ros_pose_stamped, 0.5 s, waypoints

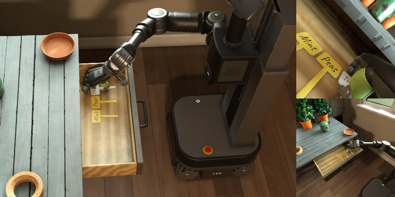R 592 48 2, 0 0 -100, 100 5 0, 26, tips 18 22 100, 19 78 99, 6 50 71, -12 47 63, -26 44 58. Camera 602 1191 1599, -12 -56 -82, -99 11 7
pose: {position: {x: 0.5923, y: 0.0483, z: 0.0021}, orientation: {x: -0.688, y: -0.726, z: -0.001, w: 0.002}}
gripper: {position: 0.0256}
thumb: {thumb_x: 0.0182, thumb_y: 0.0223, thumb_z: 0.0999}
index: {index_x: 0.0191, index_y: 0.0782, index_z: 0.0989}
middle: {middle_x: 0.0062, middle_y: 0.0499, middle_z: 0.0706}
ring: {ring_x: -0.0122, ring_y: 0.0466, ring_z: 0.0632}
little: {little_x: -0.0259, little_y: 0.0437, little_z: 0.0578}

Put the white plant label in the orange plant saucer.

pose: {position: {x: 0.5929, y: 0.0481, z: -0.0007}, orientation: {x: -0.688, y: -0.726, z: -0.001, w: 0.002}}
gripper: {position: 0.0302}
thumb: {thumb_x: 0.0183, thumb_y: 0.0189, thumb_z: 0.0981}
index: {index_x: 0.0186, index_y: 0.0816, index_z: 0.0973}
middle: {middle_x: 0.0062, middle_y: 0.0500, middle_z: 0.0711}
ring: {ring_x: -0.0121, ring_y: 0.0468, ring_z: 0.0636}
little: {little_x: -0.0258, little_y: 0.0437, little_z: 0.0582}
